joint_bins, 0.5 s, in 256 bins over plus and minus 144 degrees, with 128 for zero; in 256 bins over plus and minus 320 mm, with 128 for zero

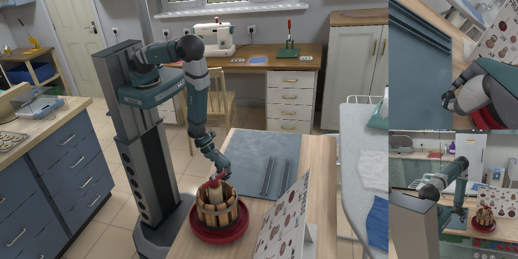R joints 9 67 124 -49 0, 463 -48 838, 0 0 -100, 99 -15 1, 7, tips 15 31 124, 15 62 125, 6 44 65. Torso joints 821. Base. Camera 1038 -835 1699, -57 64 -53, 79 59 -14

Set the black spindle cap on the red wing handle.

134 108 131 145 128 0 128 128 128 128 128 128 128 128 128 128 128 128 128
